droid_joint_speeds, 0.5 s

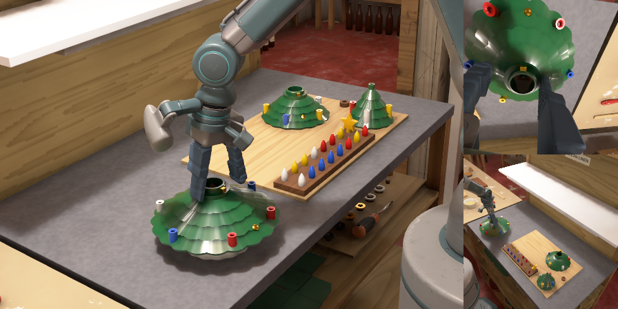R joints -42 16 117 3 35 38, 404 341 116, 14 16 -98, -3 99 15, 79. Torso joints 163. Camera -447 891 690, 72 -53 -45, -61 -79 -6

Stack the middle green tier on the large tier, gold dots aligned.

[-0.02, -0.14, -0.04, -0.03, 0.11, -0.10, 0.12, 0.000]
